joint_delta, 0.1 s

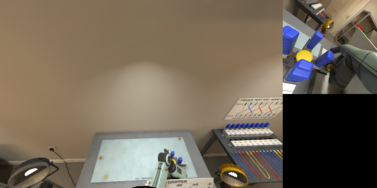R joints 21 -4 93 -38 -89 77, 370 -245 110, -14 2 -99, -18 -98 0, 1, tips 10 40 129, 36 67 130, 8 54 82, -13 50 74. Torso joints 835. Base. Camera 117 6 1071, 80 5 -60, 7 -100 0

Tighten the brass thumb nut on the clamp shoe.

R500501499500500500499t506505499i495496498m500500500r500500500 B500500500
